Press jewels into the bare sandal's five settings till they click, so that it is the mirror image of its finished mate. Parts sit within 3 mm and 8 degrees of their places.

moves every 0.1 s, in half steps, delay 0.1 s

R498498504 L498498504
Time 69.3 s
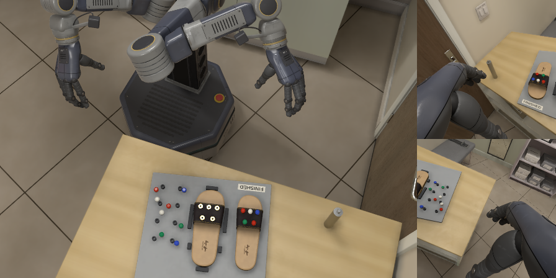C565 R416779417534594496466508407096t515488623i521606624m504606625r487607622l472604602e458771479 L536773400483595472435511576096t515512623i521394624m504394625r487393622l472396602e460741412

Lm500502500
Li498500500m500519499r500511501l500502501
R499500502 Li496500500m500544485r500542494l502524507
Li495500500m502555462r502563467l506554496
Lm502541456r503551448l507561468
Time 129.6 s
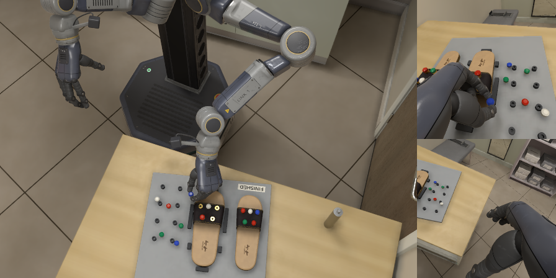C565 R416779417534594496466508407096t515488623i521606624m504606625r487607622l472604602e458771479 L481832355459590483461500592003t515467624i516442625m507456566r490459559l478459553e553762432

L525488469500478500500
L519502478
L512508488
hold
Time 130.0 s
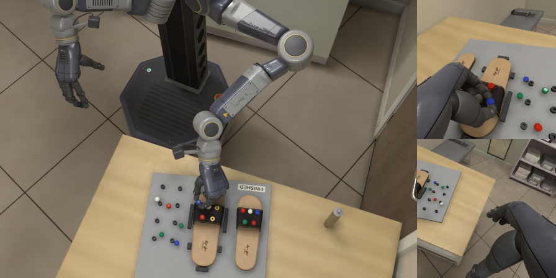C565 R416779417534594496466508407096t515488623i521606624m504606625r487607622l472604602e458771479 L486830349462590477447500585003t515467624i516442625m507456565r490459558l478459553e551763430

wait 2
L499498502
hold
L499500502
L499504502
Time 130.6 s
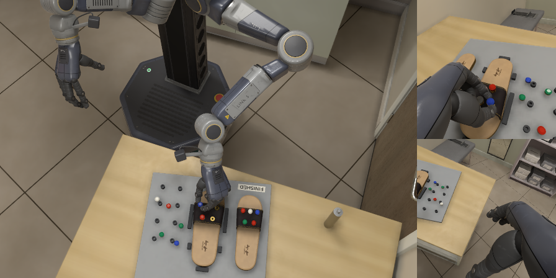C565 R416779417534594496466508407096t515488623i521606624m504606625r487607622l472604602e458771479 L487831348463590477447500585003t515467624i516442625m507456565r490459558l478459553e551764430

L499506502
L499506502
L499506502e497500497
L499506502e497498497
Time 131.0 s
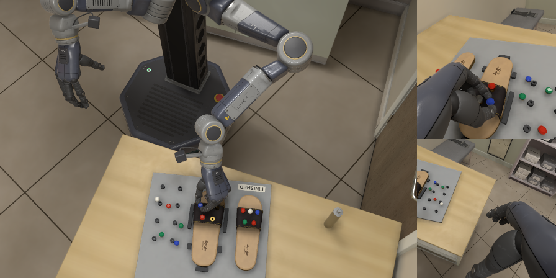C565 R416779417534594496466508407096t515488623i521606624m504606625r487607622l472604602e458771479 L487832348462590477447500585003t515467624i516442625m507456565r490459558l478459553e551765430

hold
L499500502
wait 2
Lt501496499i500504499m500499500r500499500
Lt500499500i500501500m500499500
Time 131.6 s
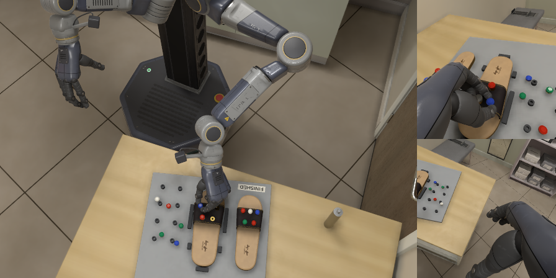C565 R416779417534594496466508406096t515488623i521606624m504606625r487607622l472604602e458771479 L487833348463590477447500585003t515467624i516442625m507456565r490459558l478459553e551764429

L499498502t500501500i500499500m500501500r500501500
Lt500502500i500498500m500501500r500501500
Lt500503500i500497500
Lt500504500i500496500
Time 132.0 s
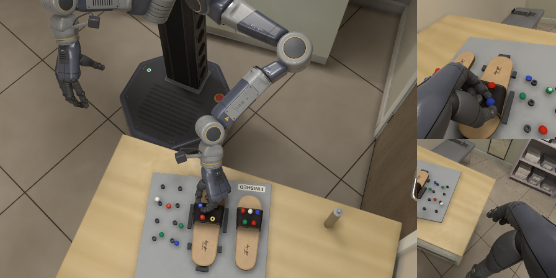C565 R416779417534594496466508407096t515488623i521606624m504606625r487607622l472604602e458771479 L487833348463590477447500585005t515469624i516440626m507457565r490459558l478459553e551764429

Lt500503500i500495500m500500501r500500501l500500501
Lt500501500i499497500m500501503r500500502l500500503
Li499498500m500500507l500500503
Lr500499504l501502505
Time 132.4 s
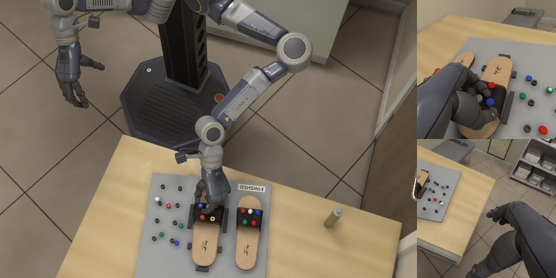C565 R416779417534594496466508407096t515488623i521606624m504606625r487607622l472604602e458771479 L487833347463590477447500585011t515472624i516435626m507457566r490459559l478459554e551764429

Lr500500504l501502503
L499496502m499500502l501501503
L498492504m499500502r500500502
L494484504r500500502
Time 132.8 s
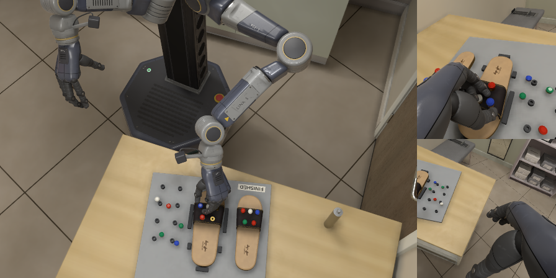C565 R416779417534594496466508407096t515488623i521606624m504606625r487607622l472604602e458771479 L487833347463590477447500585011t515472624i515435626m507457572r490459564l479461558e551764429

L487476505501500498500l500500501
L465480509503500493500
L444490512508500488500e454482451
L431506513513500482500
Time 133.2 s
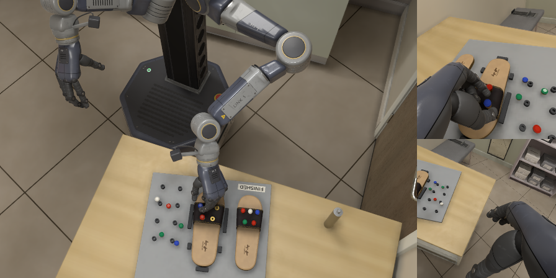C565 R416779417534594496466508406096t515488623i521606624m504606625r487607622l472604602e458771479 L483829348465591478447500585011t515472624i515435626m506457574r490459566l479461560e549762427

L426518513516500474500
L432526511513500475500
L442532511511500481500e422508454
L463530510508500488500
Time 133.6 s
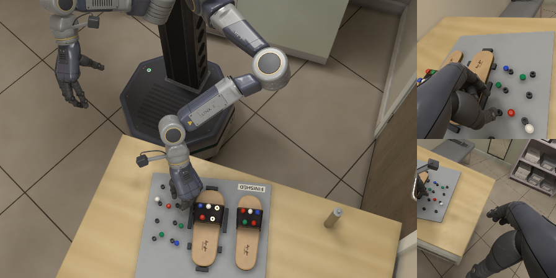C565 R415779416534594496465508407096t515488623i521606624m504606625r487607622l472604602e458771479 L469833351480597488447500585011t515472624i515435626m506457574r490459566l479461560e532761413

L480524506
L492512503
L497502501
hold
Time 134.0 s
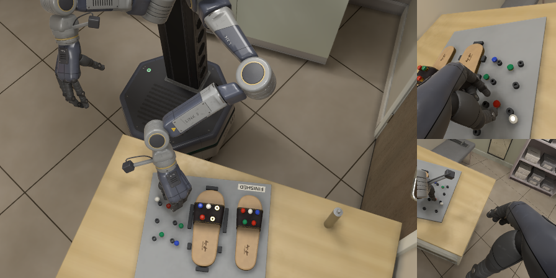C565 R416779417534594496466508406096t515488623i521606624m504606625r487607622l472604602e458771479 L463839352485599491447500585011t515472624i515435626m506457574r490459566l479461560e525763409

hold
L497504503
L497512503
L496518500
